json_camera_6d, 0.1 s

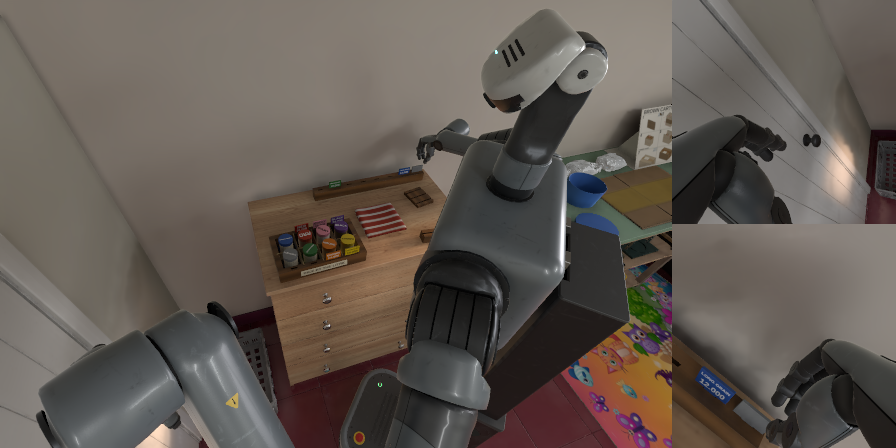R 365 -274 1400, -5 66 75, -37 -71 60, 13, tips 17 32 124, 25 62 125, 6 61 124, -13 40 67. L -254 218 426, -2 70 72, 89 33 -30, 96, tips 17 13 122, 29 -106 123, 6 -107 125, -18 -107 121. Base. Camera 920, 2 -70 -72
{"right": {"position": [0.365, -0.274, 1.400], "rotation": [-0.927, 0.252, -0.280, -0.373, -0.712, 0.595], "gripper": 0.013, "thumb": [0.017, 0.032, 0.124], "index": [0.025, 0.062, 0.125], "middle": [0.006, 0.061, 0.124], "ring": [-0.013, 0.040, 0.067]}, "left": {"position": [-0.254, 0.218, 0.426], "rotation": [0.446, -0.637, 0.629, 0.895, 0.334, -0.297], "gripper": 0.096, "thumb": [0.017, 0.013, 0.122], "index": [0.029, -0.106, 0.123], "middle": [0.006, -0.107, 0.125], "ring": [-0.018, -0.107, 0.121]}, "base": [0.000, 0.000, 0.000]}

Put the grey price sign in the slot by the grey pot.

{"right": {"position": [0.373, -0.271, 1.411], "rotation": [-0.927, 0.253, -0.276, -0.372, -0.712, 0.595], "gripper": 0.013, "thumb": [0.017, 0.032, 0.124], "index": [0.025, 0.062, 0.125], "middle": [0.006, 0.062, 0.124], "ring": [-0.013, 0.040, 0.067]}, "left": {"position": [-0.255, 0.218, 0.426], "rotation": [0.446, -0.636, 0.629, 0.895, 0.334, -0.297], "gripper": 0.096, "thumb": [0.017, 0.013, 0.122], "index": [0.029, -0.106, 0.123], "middle": [0.006, -0.107, 0.125], "ring": [-0.018, -0.107, 0.121]}, "base": [0.000, 0.000, 0.000]}
